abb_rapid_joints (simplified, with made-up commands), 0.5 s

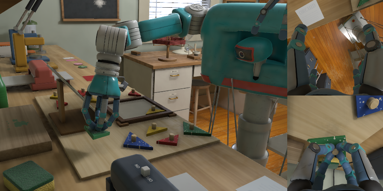R joints 72 39 -56 65 67 -79 -14, 645 -229 75, 30 5 -95, 59 77 23, 8, tips 0 -11 122, 11 0 122, 0 10 121, -10 0 121. L joints 108 50 -67 95 -65 103 -17, 413 126 316, 0 0 -100, 0 -100 0, 126, tips 0 73 123, 73 0 123, 0 -73 123, -73 0 123. Torso joints 460. Base. Camera 1102 227 368, -78 -54 -31, -58 81 3
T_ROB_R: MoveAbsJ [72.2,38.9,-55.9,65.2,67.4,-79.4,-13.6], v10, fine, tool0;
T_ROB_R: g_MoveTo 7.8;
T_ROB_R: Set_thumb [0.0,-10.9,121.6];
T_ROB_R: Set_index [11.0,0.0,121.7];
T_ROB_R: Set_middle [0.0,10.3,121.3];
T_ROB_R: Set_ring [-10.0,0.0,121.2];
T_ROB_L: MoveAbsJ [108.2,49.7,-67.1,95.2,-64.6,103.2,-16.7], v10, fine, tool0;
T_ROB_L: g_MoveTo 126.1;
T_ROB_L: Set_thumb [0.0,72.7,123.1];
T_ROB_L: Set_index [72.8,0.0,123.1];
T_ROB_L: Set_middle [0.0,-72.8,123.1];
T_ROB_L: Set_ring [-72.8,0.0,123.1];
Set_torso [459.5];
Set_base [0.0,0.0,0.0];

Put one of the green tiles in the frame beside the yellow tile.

T_ROB_R: MoveAbsJ [64.9,49.1,-51.8,94.2,72.5,-93.6,18.9], v300, fine, tool0;
T_ROB_R: g_MoveTo 0.0;
T_ROB_R: Set_thumb [0.0,-1.1,115.8];
T_ROB_R: Set_index [-4.6,0.0,112.5];
T_ROB_R: Set_middle [0.0,-4.4,112.8];
T_ROB_R: Set_ring [4.3,0.0,112.9];
T_ROB_L: MoveAbsJ [108.1,49.7,-67.2,95.2,-64.7,103.1,-16.7], v10, fine, tool0;
